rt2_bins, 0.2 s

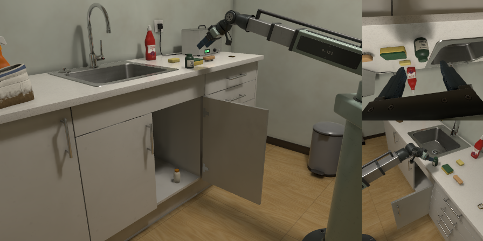R 686 -551 874, 63 -43 -65, 56 83 0, 75. Camera 859 1131 1051, -2 -94 -34, -100 3 -2

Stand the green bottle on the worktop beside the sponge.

1 128 128 128 128 128 128 52
